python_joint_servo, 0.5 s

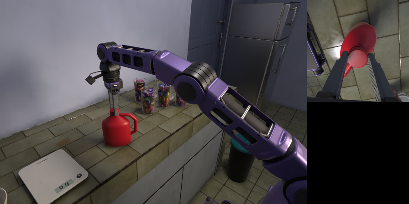R joints -14 52 -17 39 14 89 111, 669 98 170, 1 1 -100, 95 -30 1, 36. Torso joints 82. Camera 72 482 566, 61 -64 -46, -72 -69 0
arm.servo_j([-0.250, 0.914, -0.301, 0.686, 0.246, 1.553, 1.935])
arm.gripper.move(0.036)
torso.move(0.082)

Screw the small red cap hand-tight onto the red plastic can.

arm.servo_j([-0.245, 0.929, -0.300, 0.657, 0.243, 1.582, 1.937])
arm.gripper.move(0.048)
